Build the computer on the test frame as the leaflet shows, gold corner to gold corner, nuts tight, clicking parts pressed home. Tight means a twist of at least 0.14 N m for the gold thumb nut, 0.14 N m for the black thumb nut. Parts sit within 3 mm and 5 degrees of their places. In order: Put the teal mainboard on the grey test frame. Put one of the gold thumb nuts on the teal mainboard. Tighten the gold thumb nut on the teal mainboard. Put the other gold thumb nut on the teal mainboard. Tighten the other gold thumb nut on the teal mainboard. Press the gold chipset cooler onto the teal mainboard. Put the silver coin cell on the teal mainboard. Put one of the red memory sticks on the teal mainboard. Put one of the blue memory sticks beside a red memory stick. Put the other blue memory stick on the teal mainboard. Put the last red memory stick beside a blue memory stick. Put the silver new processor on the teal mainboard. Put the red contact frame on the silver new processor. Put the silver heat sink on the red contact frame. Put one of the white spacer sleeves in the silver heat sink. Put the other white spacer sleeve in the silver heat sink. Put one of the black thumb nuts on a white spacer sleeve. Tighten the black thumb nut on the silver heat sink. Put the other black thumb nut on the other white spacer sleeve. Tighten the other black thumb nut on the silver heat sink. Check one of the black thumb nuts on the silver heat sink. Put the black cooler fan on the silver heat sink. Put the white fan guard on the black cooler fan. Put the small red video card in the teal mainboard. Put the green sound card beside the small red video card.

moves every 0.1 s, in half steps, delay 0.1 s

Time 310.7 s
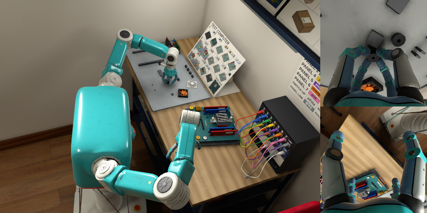C547 R541768437500600500465500594126t500427623i572500623m500572623r428500623e522723367 L532823603499600500491500600019t500515623i517500623m500483623r484500623e462755616

Lt500501499i495500500r500500499
Lt500494497i494500497m500508496r507500496
Lt500487494i485500491m500518491r517500490
Lt500486493i482500489m500520489r520500489
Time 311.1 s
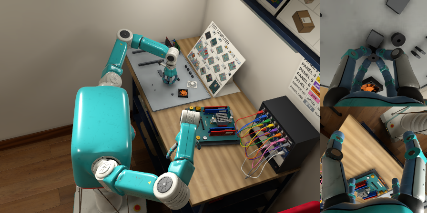C547 R541768437500600500465500594126t500427623i572500623m500572623r428500623e522723367 L532823603499600500491500600017t500514623i515500623m500484623r485500623e462755616

hold
hold
L500482500
L500464500
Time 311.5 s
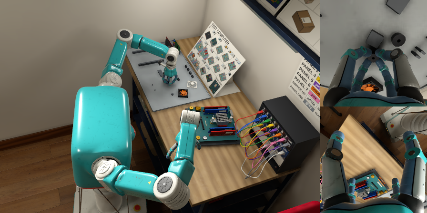C547 R541768437500600500465500594126t500427623i572500623m500572623r428500623e522723367 L532823603499600500491500600015t500514622i514500623m500485623r486500623e462755616

L497460500
L497466500
L500478500
hold
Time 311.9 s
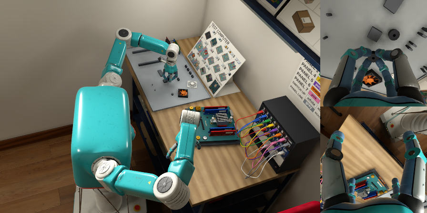C547 R541768437500600500465500594126t500427623i572500623m500572623r428500623e522723367 L532815603499600500491500600015t500514622i514500623m500485623r486500623e461753616

hold
L497498500
B500500499
B500500491
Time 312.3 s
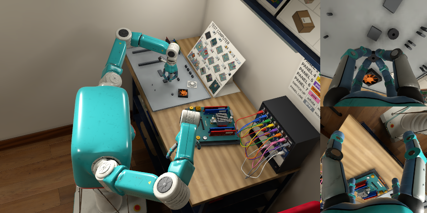C547 R541768437500600500465500594126t500427623i572500623m500572623r428500623e522723367 L532815603499600500491500600015t500514622i514500623m500485623r486500623e461753616

B500500475
R497498497 L500496497 B500500458
Li484500491 B500498446
R500498497 L503498497 B500497439
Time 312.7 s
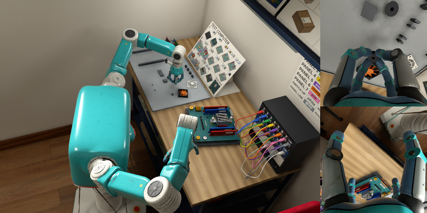C547 R537768429500600500473500596126t500427623i572500623m500572623r428500623e515723362 L543815596499600500500500600015t500514622i514500623m500485623r486500623e471753615

B500496437
B500493442
B500491453
B500489468
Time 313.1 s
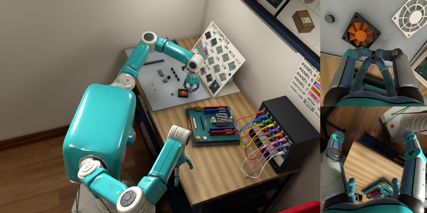C547 R529768415500600500491500600126t500427623i572500623m500572623r428500623e494723353 L565815578499600500518500598015t500513622i514500623m500485623r486500623e498753609

L497498503 B501488484
R497496503
L497496503
R499498501 L497496503
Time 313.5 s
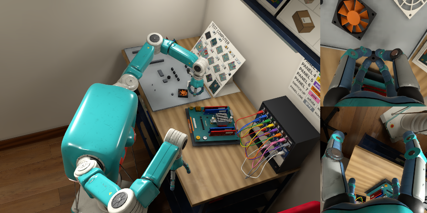C547 R526768412500600500495500600126t500427623i572500623m500572623r428500623e487723351 L569815574499600500522500598015t500513622i514500623m500485623r486500623e506753607

L499498501t500487493i484499491m501519489r518499490
hold
R499496501
hold
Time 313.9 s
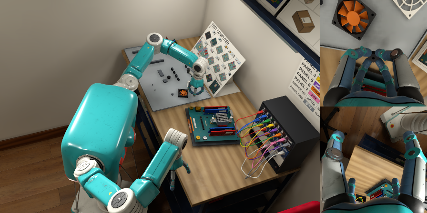C547 R526768412500600500495500600126t500427623i572500623m500572623r428500623e487723351 L569815574499600500522500598015t500513622i514500623m500485623r486500623e506753607

hold
L510480487500496500500 B500500500
L525464472500492500500
L546460447500488500500i484499492m501519490r518499491
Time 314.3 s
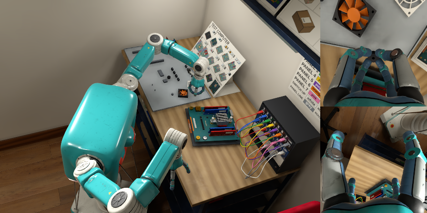C547 R526768412500600500495500600126t500427623i572500623m500572623r428500623e487723351 L570813572499600500520500598015t500513622i514500623m500485623r486500623e506753607

L565466429500482500500
L573468418500480500500i485499492m501519490r518499491
L574464416500478500500i484499491m501519489r518499490
L574464416500478500500i484499491m501519489r518499490
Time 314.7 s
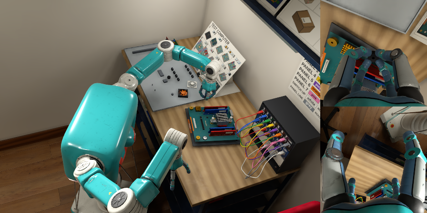C547 R526768412500600500495500600126t500427623i572500623m500572623r428500623e487723351 L585805556499600500507500600015t500513622i514500623m500485623r486500623e522757597

L576466418501478499500i484499491m501519489r518499490
L574466416501478499500t500486492i483499491m501520488r519499489
L574466416500480497500i483499491m501520488r519499489
L572474422500480497500t500484491i481499489m501522487r522499487
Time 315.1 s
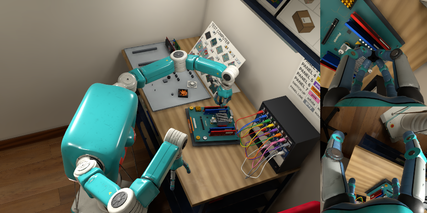C547 R526768412500600500495500600126t500427623i572500623m500572623r428500623e487723351 L603798538499600501490499599015t500513622i514500623m500485623r486500623e540758576

L565486429500482500500t500481489i478499486m501526484r525499484
R499498501 L542510452500488500500i478499486m501526484r525499484
L520530477500494497500i478499486m501526483r525499484
L506526497t500484491i481499489m502523486r522499487
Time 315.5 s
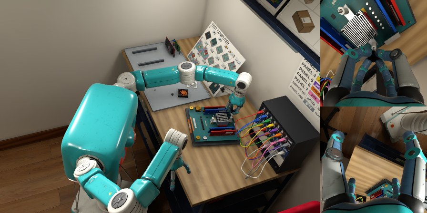C547 R527768412500600500495500600126t500427623i572500623m500572623r428500623e487723351 L615798524499600501478499598014t500513622i514500622m500485623r486500623e549756551

L501508501t500487493i485498492m502519489r518498490
Li485498492m502519489r518498490
Li485498492m502519489r518498490
L499498501i485498492m502519489r518498490
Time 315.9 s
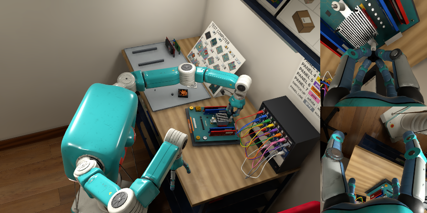C547 R527768412500600500495500600126t500427623i572500623m500572623r428500623e487723351 L616800524500600500478500598015t500513623i514500623m500485623r486500623e549758551

L499506501i485498492m502519489r518498490
L499514501i485498492m502519489r518498490
L499518501i485498492m502519489r518498490
L499516501i485498492m502519489r518498490
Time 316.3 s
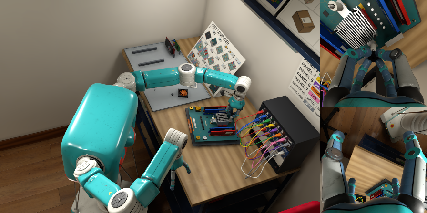C547 R527768412500600500495500600126t500427623i572500623m500572623r428500623e487723351 L616803524500600500478500598015t500513623i514500623m500485623r486500623e549759551

L497508500i485498492m502519489r518498490
L499500499i485498492m502519489r518498490
R497496500 Lt501485492i484498492m502520489r519498489
Lt501484491i483498491m502522488r520498488
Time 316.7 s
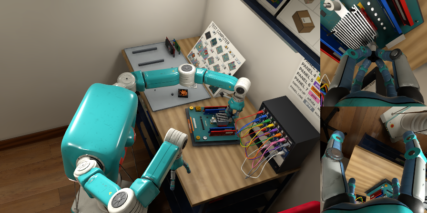C547 R527768412500600500495500600126t500427623i572500623m500572623r428500623e488723351 L616805524500600500478500598015t500513623i514500623m500485623r486500623e549760551

L499498501500506500500i483498491m502522488r520498488
L499498501500542500500i483498491m502522487r520498488
L497498500500582500500i483498491m502522487r520498488
L497498500500602500500t501485491i483498491m502522487r520498488
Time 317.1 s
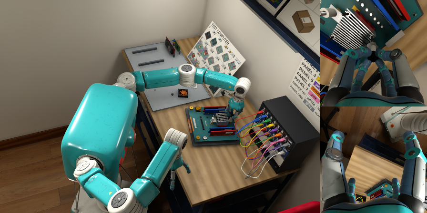C547 R526768412500600500495500600126t500427623i572500623m500572623r428500623e487723351 L616805524500600500500500600015t500513623i514500623m500485623r486500623e549760551

L497498500500608500500t501484490i482498490m503523486r521498487
L497498500500608500500t501482489i480498488m503525484r524498485
L497498500500608500500t501481488i479498487m503526483r525498484
L497498500500608500500t501481488i479498487m503526483r525498484
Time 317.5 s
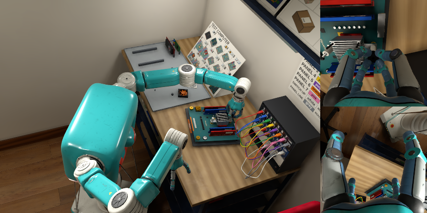C547 R527768412500600500495500600126t500427623i572500623m500572623r428500623e487723351 L616805524500600500573500569014t500513623i514500623m500485623r486500623e549760551

L496498501500610500500t501481488i479498488m503526483r525498484
L496498501500608500500t501481488i479497488m503526483r525498484
L496498501500608500500t501481488i479497488m503526484r525498484
L496498501500608500500t501481488i479497488m503526484r525498484
